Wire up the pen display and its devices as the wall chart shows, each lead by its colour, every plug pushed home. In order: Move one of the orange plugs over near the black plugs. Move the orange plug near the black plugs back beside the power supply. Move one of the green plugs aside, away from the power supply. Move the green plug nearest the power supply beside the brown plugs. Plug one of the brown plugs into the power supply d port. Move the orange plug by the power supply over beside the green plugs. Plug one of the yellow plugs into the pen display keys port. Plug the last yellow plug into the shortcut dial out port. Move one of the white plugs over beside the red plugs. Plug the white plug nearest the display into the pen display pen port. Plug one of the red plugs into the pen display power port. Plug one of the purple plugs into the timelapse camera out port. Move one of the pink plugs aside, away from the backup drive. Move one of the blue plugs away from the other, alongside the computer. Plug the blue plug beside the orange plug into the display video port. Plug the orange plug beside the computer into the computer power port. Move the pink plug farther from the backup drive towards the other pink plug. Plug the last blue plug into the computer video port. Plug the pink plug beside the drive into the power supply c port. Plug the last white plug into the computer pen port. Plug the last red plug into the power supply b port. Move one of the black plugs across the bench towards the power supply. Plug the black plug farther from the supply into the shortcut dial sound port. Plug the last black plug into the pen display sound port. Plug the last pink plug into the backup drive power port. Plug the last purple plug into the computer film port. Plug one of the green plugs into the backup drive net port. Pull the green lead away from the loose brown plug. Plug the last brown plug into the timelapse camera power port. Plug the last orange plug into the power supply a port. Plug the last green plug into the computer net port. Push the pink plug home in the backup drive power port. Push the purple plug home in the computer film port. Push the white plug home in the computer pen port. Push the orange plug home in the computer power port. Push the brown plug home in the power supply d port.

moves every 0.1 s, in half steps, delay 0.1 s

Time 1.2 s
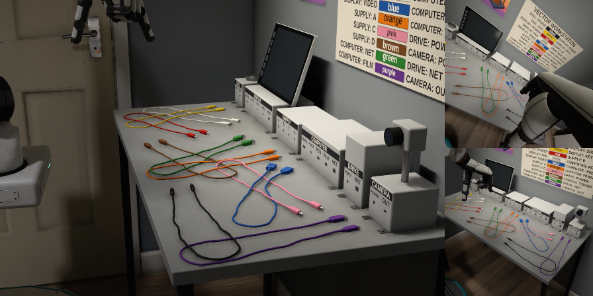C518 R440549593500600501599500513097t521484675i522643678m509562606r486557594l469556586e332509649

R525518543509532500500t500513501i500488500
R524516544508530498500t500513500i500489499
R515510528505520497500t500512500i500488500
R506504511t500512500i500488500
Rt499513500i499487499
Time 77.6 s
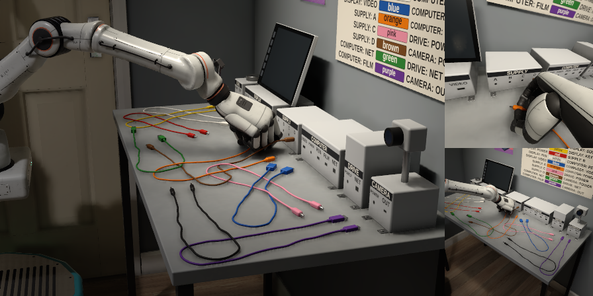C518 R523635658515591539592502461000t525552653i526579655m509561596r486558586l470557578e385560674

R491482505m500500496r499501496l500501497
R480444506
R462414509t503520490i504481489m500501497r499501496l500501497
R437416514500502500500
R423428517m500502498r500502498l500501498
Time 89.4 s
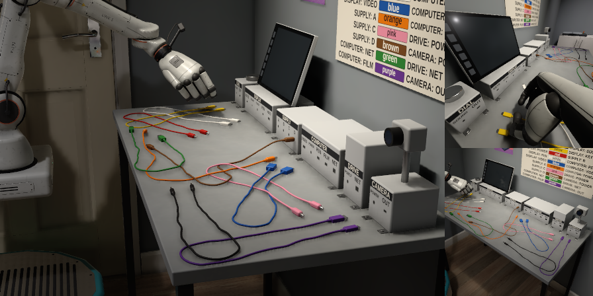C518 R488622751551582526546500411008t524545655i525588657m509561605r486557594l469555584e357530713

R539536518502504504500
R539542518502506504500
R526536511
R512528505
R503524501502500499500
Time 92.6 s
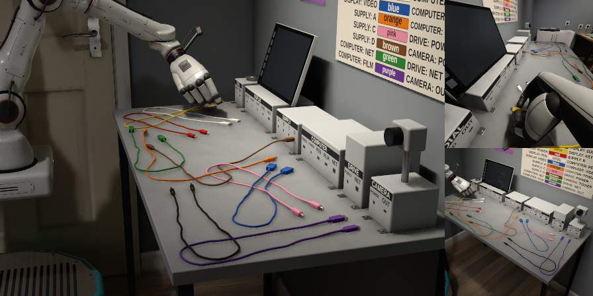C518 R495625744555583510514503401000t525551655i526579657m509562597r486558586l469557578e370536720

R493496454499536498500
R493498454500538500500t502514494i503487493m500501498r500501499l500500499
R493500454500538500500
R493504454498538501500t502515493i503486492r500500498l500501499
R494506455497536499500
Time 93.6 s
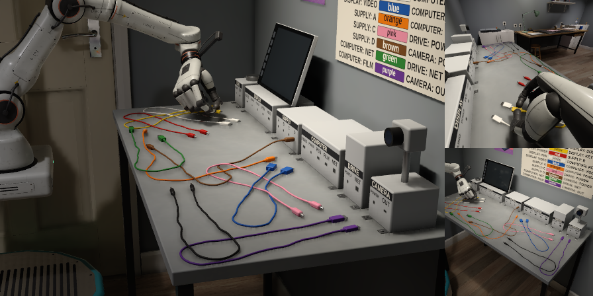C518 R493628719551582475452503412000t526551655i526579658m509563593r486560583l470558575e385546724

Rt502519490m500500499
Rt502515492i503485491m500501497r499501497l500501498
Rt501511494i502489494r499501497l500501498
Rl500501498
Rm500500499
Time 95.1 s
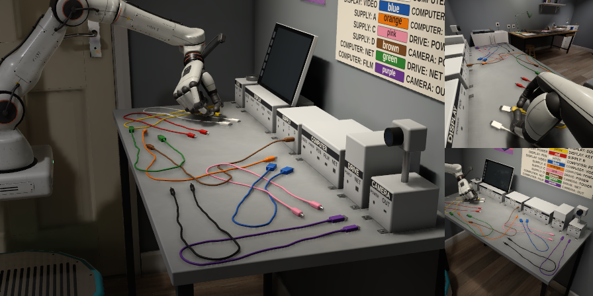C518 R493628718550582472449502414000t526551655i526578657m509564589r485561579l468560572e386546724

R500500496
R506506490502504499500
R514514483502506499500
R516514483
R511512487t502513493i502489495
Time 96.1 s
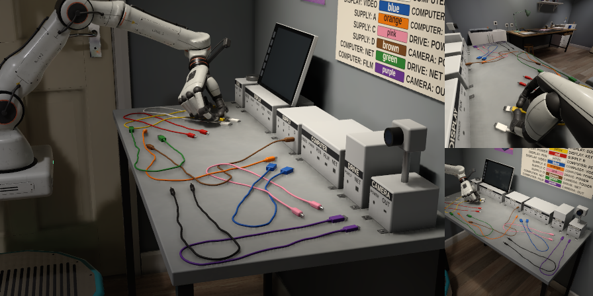C518 R496631715549582472447503416000t526551655i527578657m509564589r485561579l468560572e389549724

Rt500503499i500498499
Rt500499500i500501500
Rt500498500
Rt500498500i500502500
Rt500497500i500504500m500500501r500500501l500500501
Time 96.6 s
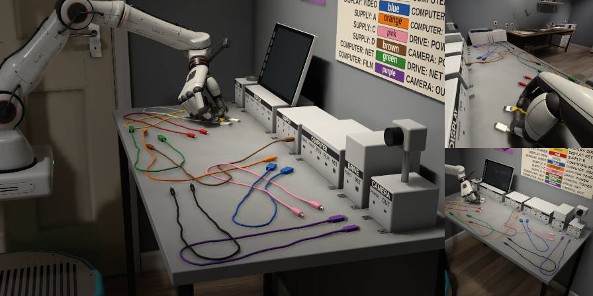C518 R496631715549582472447503415000t526550656i527579657m509564589r485561579l468560572e389549724

Rt499497500i499507500m500499507r500499502l500499502
Rt499498499m500497510r500497509l501497507
Rt499500499m500498511r500498506l501498505
Rm499500508l502498507
Rm499501506r501498505l501499506
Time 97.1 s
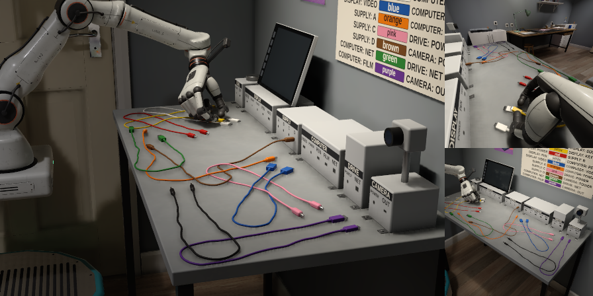C518 R496631715549582472447503415005t525547655i526586657m509561600r486558586l469557578e389549724

Rl501498504
Rm500500502r500498504l500500503
Rr500500503l501500501
Ri499499499l501500501
R499498498500504500500r500501502
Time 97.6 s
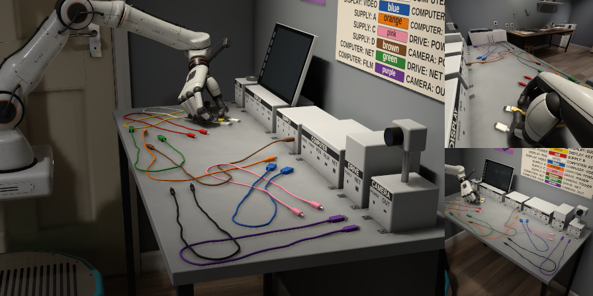C518 R496631715549582472447503415005t525548655i526586657m509562605r486556593l470555584e389549724

R499502503499516498500
R498506505497528499500
R499508507498532501500
R500510504500530500500
R499512503499524498500
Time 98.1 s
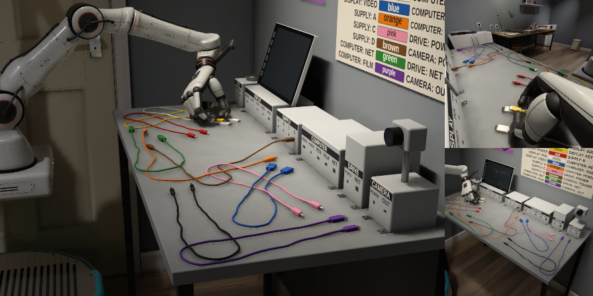C518 R496633716541582460429502430005t525548655i525586656m509562605r486557594l470555585e398559727

R498512501499516498500
hold
hold
R499502498
hold
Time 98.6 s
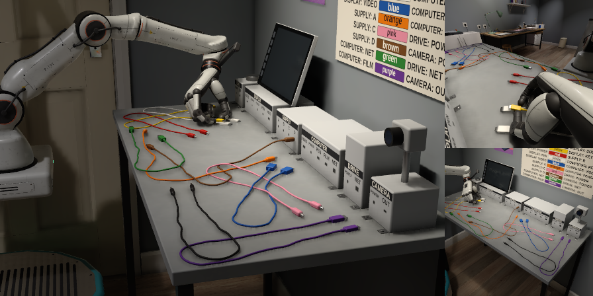C518 R495634716538582458424502435005t525548655i525586656m509562605r486557594l470555585e401562728

Rt499502500i500497500
Rt500505500i501495500
hold
Rt500504500i501495500
Rt500500499i500498499
Rt500502498i500496498m500500496r500501497l500501497
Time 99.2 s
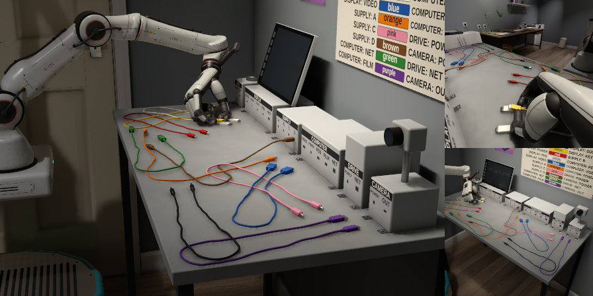C518 R495634716538582458424502435000t524551655i526582657m509562605r486557594l470555585e401562728

Rt500503498r500500496l501500496
Rm500500495r500500496l501500496
Rm500500495r500500496l500500496
Rr500500496
Rm500500496r500501496l500501497
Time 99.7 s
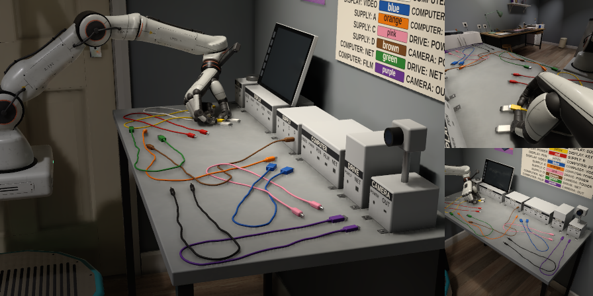C518 R495635716539582458424502435000t524551654i526581657m509562598r486557588l470556579e401562728

hold
Rm500501498r499502498l500501498
hold
hold
R499490498
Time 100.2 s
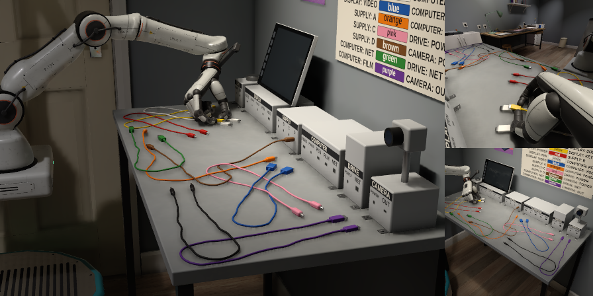C518 R495635716539582457424502435000t524551654i526581657m509563595r486558585l469557576e401562728

R499480498
R499474498
R497476499
R499484498
hold
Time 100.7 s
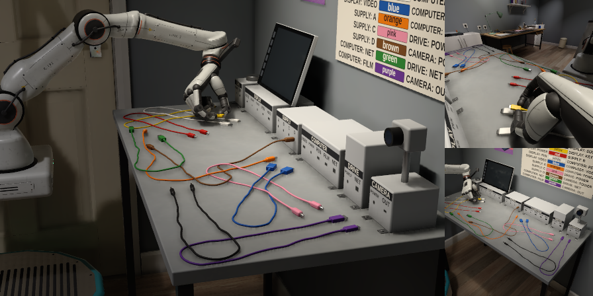C518 R495630716539582457424502435000t524551654i526581657m509563595r486558584l469557576e400561728

hold
hold
Rt501505498i501495498
Rt501511495i502489494l501500500
Rt503518491i504483490m500500499r500501499
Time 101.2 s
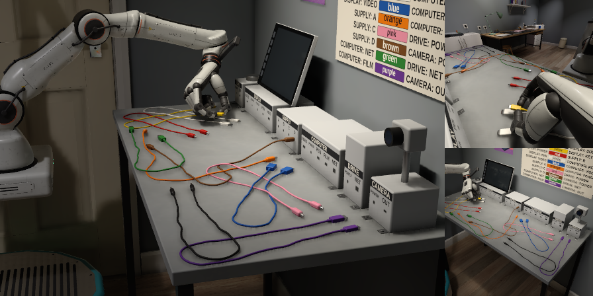C518 R496630716539582457424502435000t524552654i526581656m509563595r486558584l469557576e400561728

Rt503521490i504481489m500500497r500501497l501501498
Rm500501496l500501497
Rr500501497
Rm500501498r500502498l500501498
R498492501501496502500r500502498
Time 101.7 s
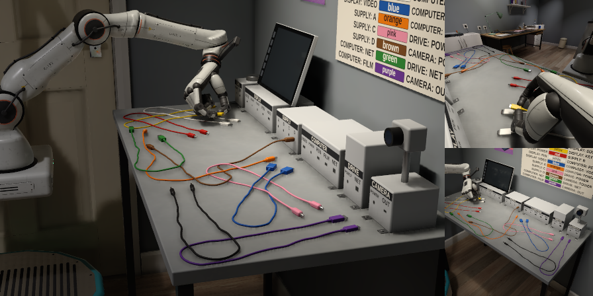C518 R496630716539582457424502435000t524553654i526580656m509564590r486560581l469559573e400561728

R497472511501486502500
R495456521502476504500
R495460528502470504500
R497474529502466504500
R497484529503464505500
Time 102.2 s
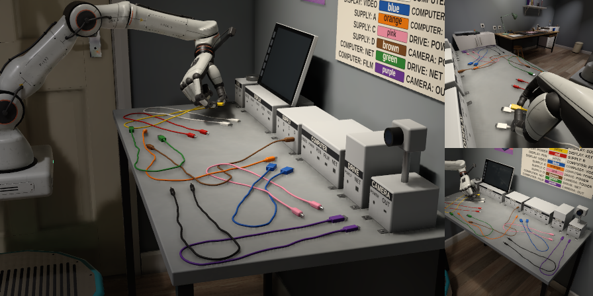C518 R495622722545583468441501419000t524553654i526580656m509564590r486561580l469559572e392553728

R497488529503466505500
R496492530503466505500
R496494530503464505500
R497496529503464505500
R496498527503466505500
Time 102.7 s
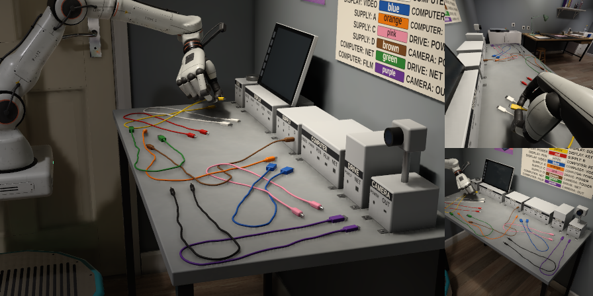C518 R495621731548586485471500404000t524553654i526580656m509564590r486561580l469559572e382544726

R496502527502466504500
R497504529500464504500
R497508529501464506500
R496508527500466504500
R497508524500470504500
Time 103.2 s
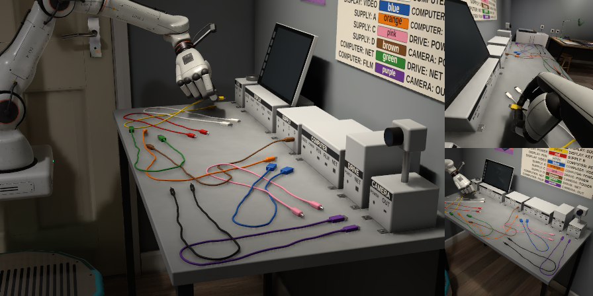C518 R495623740546589501503499400000t524553654i526580656m509564590r486561580l469559572e375539723

R498506517500476504500
R499502507501488502500
hold
hold
R534506504
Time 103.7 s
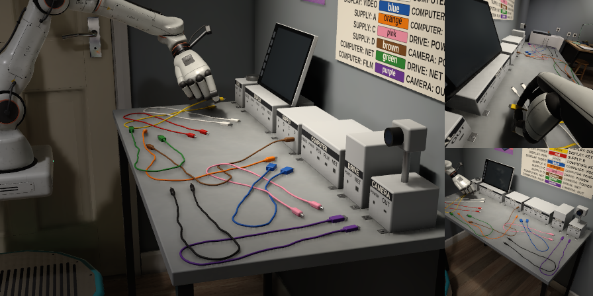C518 R494625743544590506514499401000t524553654i526580656m509564590r486561580l469559572e373538722

R567512510501502502500
R567516510
R548508508500502500500
R532504505
R522502504
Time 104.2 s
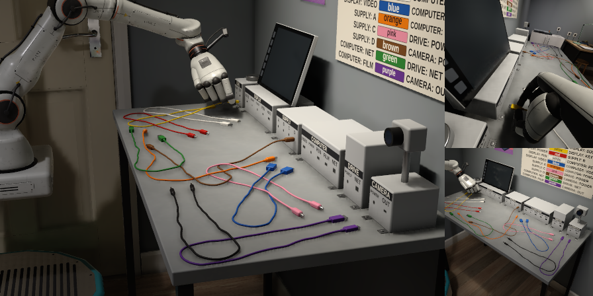C518 R509628746542590505512499401000t524553654i526580656m509564590r486561580l469559572e385547727

R512500501
hold
hold
hold
R504498500
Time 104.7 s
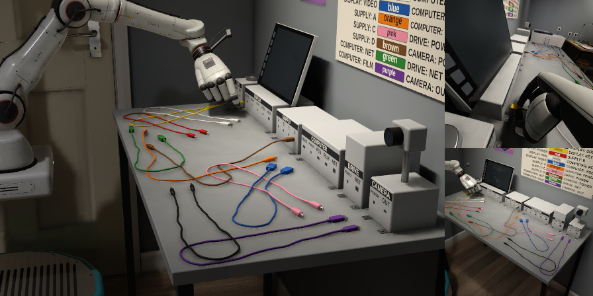C518 R510628747543590505512500401000t524553654i526580656m509564590r486561580l469559572e386548728

R512498501
R514498501
R513498502
R508498502
hold
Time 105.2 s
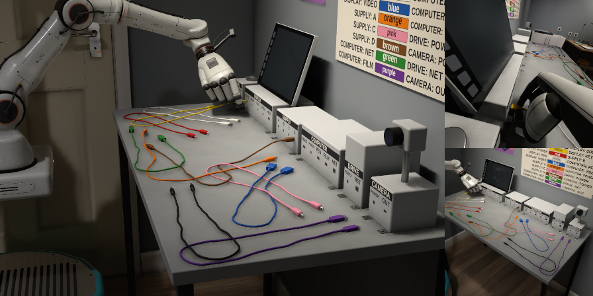C518 R513628747543590505512500401000t523553654i526580656m509564590r486561580l469559572e389550729

R504498500
hold
hold
R505498502
hold
R505498502
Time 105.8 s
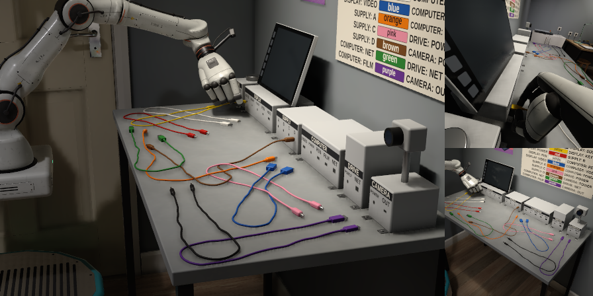C518 R513628747543590505512500401000t523553653i526580656m509564590r486561580l469559572e389550729

hold
hold
R507498501
R508498502t506520490m500500499r499500499
hold
hold
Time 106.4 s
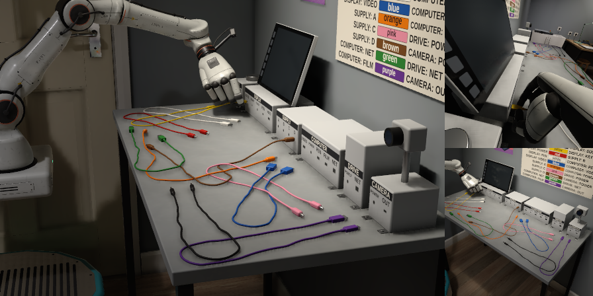C518 R514628747543590505512500401000t523553653i526580656m509564589r485561580l469559572e389551729

hold
R511498503
R514498506
hold
R508498502
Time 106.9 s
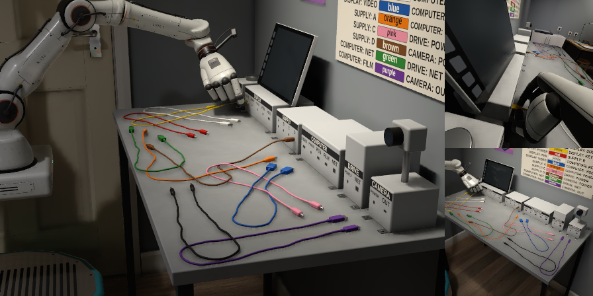C518 R515628748543590505512500401000t523553653i526580656m509564589r485561579l469559572e390552729

Rt504519491
hold
hold
R510498501
R513498502
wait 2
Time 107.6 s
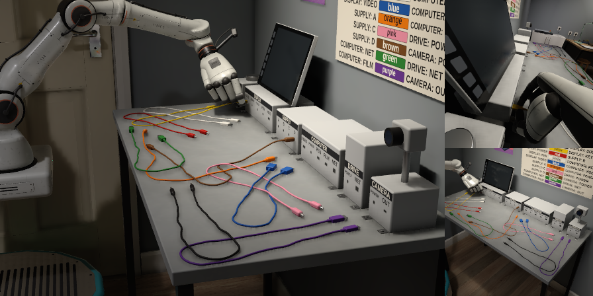C518 R515628748543590505512500401000t521554653i526580656m509564589r485561579l469559572e390552729

hold
R504498500t503510496i502490495
R501498497t501500500i500499500
R501498497t500499500i500501500
Rt500499500i500501500
Rt500499499i500502499
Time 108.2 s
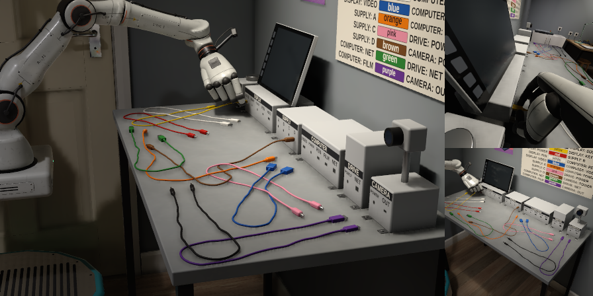C518 R515628748544590505512500401000t520551653i526582656m509564589r485561579l469559572e390552729

R499498498t501498500i500502500
Rt501497500i500503500
Rt501497500
Rt500498500
Rt501499501i499501500m500498507r500498506l501497504
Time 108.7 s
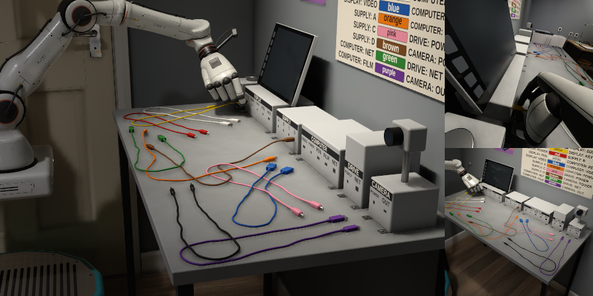C518 R515628748543590505512499401006t521548653i526586656m509564589r485561579l469559572e390552729

Rt502499501i499501500m500499508r501498505l501496505
Rt503499501m500500508r501497510l500499506
Rm500500509l500499504
Ri500501500r499500505l501500502
Rm500499505r499500503l501500502
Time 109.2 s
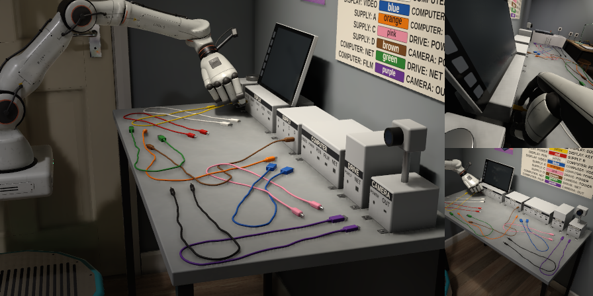C518 R515628748543590505512500401007t524546654i525587656m509562602r486557590l469556580e390552729

R494492497t501499500m500500503r500500503l501500502
R470464491l500500502
R441434487l500500502
R413436490502492499500r500500501l500500503
R399458498502484499500
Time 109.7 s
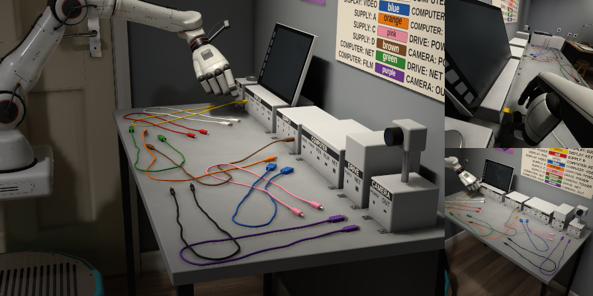C518 R504618746544590507515500401008t525545654i525588656m509562605r486557593l469556583e379542724

R407480521502468492500
R424496541504454486500
R438516545506452486500
R448526539507458487500
R462528530507470492500
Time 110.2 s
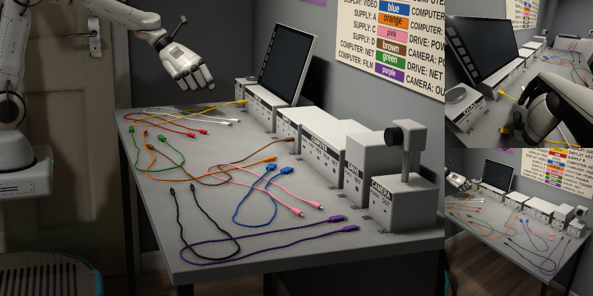C518 R485618756548583527550500413008t525545654i525588656m509562605r486557594l469556584e354530712

R474524519504480495500
R487514509
hold
hold
hold
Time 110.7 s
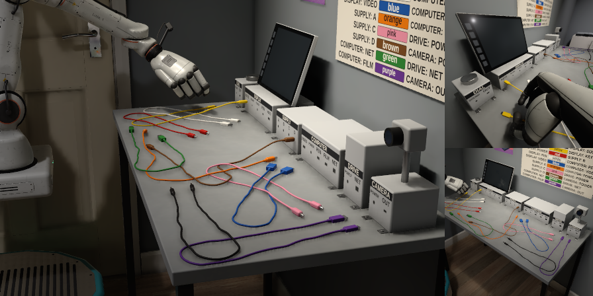C518 R481622759547582533557500418008t525545654i525588656m509562605r486557594l469556584e351529711

hold
R521518514501506502500
R540538528501512506500
R538546527501512506500
R524538519501508502500
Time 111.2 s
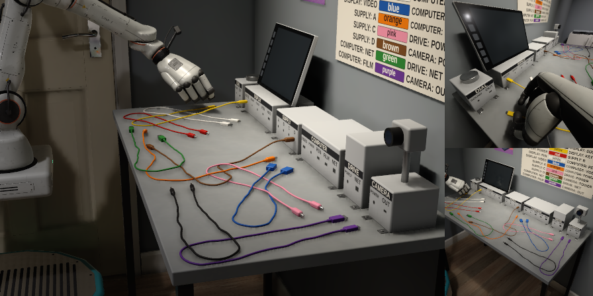C518 R487628764546583530552502414008t525545654i525588656m509562605r486557594l469556584e361532718

R509530509500504500500
R502524504
R500518500
R499512498
R498506496
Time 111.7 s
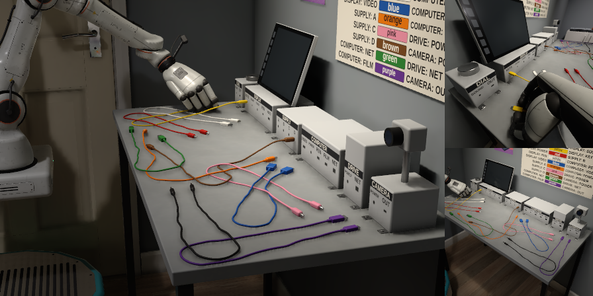C518 R489635765547583529550502413008t525545654i525588656m509562605r486557594l469556584e365534721

hold
hold
Rt499505501i500496501
hold
Ri500496500
Rt500503500i501495500
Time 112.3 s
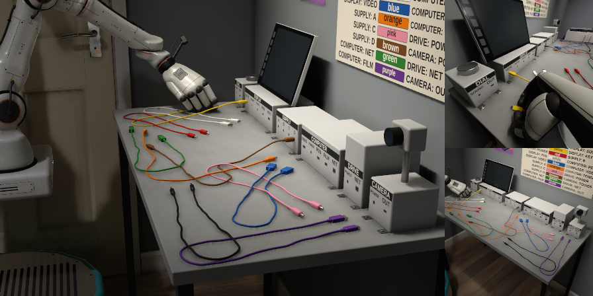C518 R489635765547583529550502413002t525550655i525584657m509562605r486557594l469556584e365534721

Rt500503500i501495500
Ri501495500
Rt500502498i500497498
Rt501510494i502490494m500500497r500500496l501500497
Rt502517491i503484490m500499495l501501496
Rt502521490i504480489r500500496
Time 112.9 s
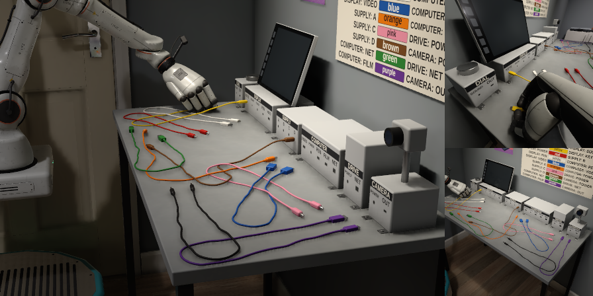C518 R489635765547583529550502413000t525551654i527580656m509562603r486557592l470556583e365534721

Rm500500495r500500496l501501496
Rt502521489m500500495r500500496
Ri504480488r500500496l501501497
Rm500500496r499501496l500501497
Rm500500496r499501496l500501497
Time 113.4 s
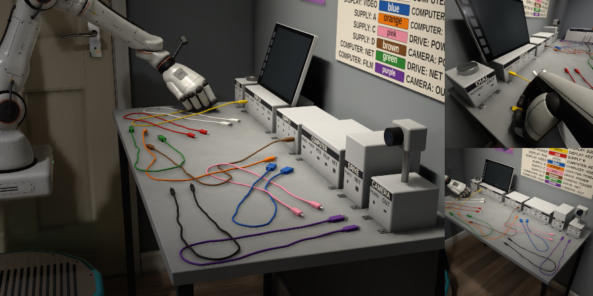C518 R489635765547583529550502413000t525551655i526579657m509561596r486557586l470558577e365534721

R500486491500506500500
R499460478500514500500m500501496r500501497l500501497
R502448465502524499500
R500460454502530499500t502519490i502482489r500502497l500501498
R502476449500534500500t502521489i503480488m500502498
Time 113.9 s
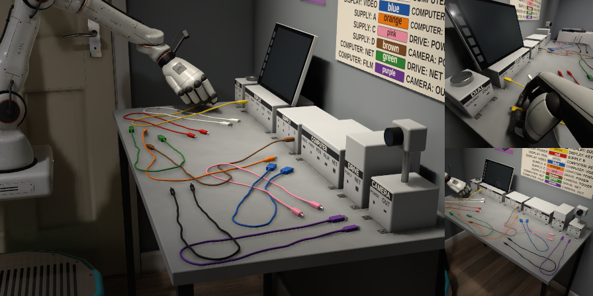C518 R489627759550583523538503408000t525551655i527579657m509563590r486559581l469559573e364534720

R502484449499536498500r499502499
R502490449499536498500i501480487r499502499
R504494448500534500500
R504494448500534500500
R502498449499536498500
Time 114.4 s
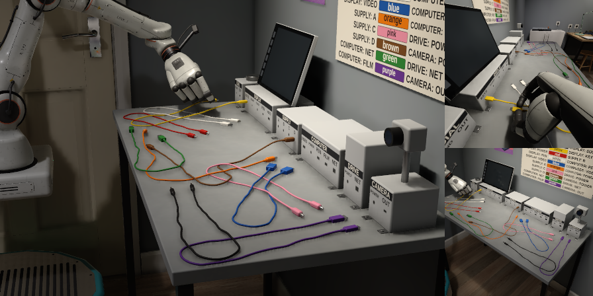C518 R491624745555583507507503400000t524552655i527580657m509564588r485561579l469560572e369536721

R504500448497536499500
R504502448498536501500
R504504448500536500500
R504508448499534498500
R504510448499534498500
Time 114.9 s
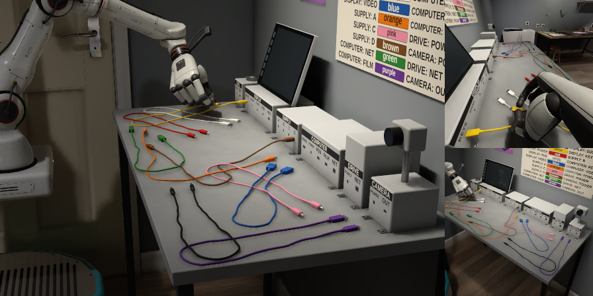C518 R492625730555583488474503403000t524552655i527580657m509564588r485561579l469560572e378541723

R504512452499534498500t505520489
R502510458497528499500t504518490i502482488
R501508468498522501500t505520489i503480487
R501504477500514500500t503519490i501482488
R500500491500506500500t503515493i500486491m500500499r500501499l500500499
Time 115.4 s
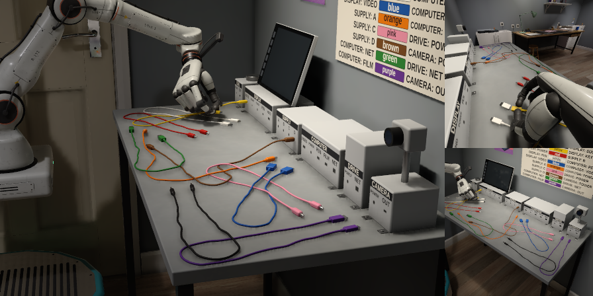C518 R493628718550583474450502413000t525552655i528579657m509564588r485561579l469560572e385546724

R498498496t502514493i501487492
Rt502509495i499491494
hold
Rt502511494i502490494m500500501l501500501
R504502495499506498500t502510495i502491495
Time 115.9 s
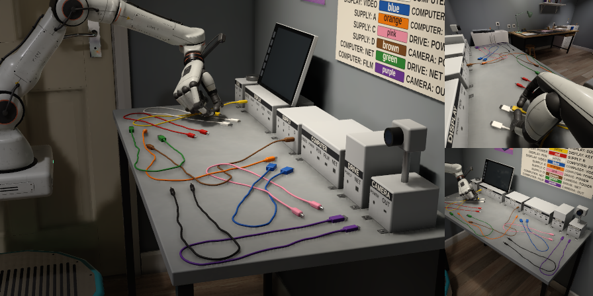C518 R493628718549583473449502414000t526551655i526579657m509564588r486562579l468560571e386546724

R511508492499518498500
R515514490500520500500t502511495
R514514488500516500500t501513494i502488494
R509510488500508500500t501515492i502486492
R507508492t502517491i503485491
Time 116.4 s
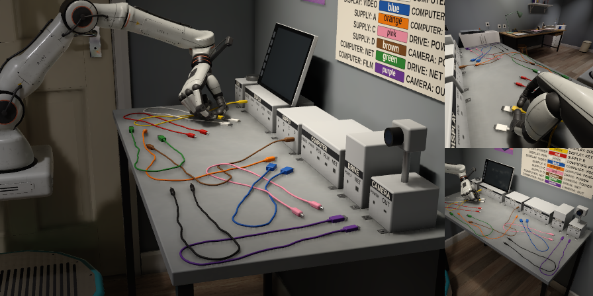C518 R496631715546582466438502422000t526551655i526579657m509564588r486562579l469560572e394553726

Rt502516492
R501500497t501512494i502490494m500500499r500500499l500500499
Rt501510495i501491495
Rl501500500
Rt501509495i501492495m500500501l501500501
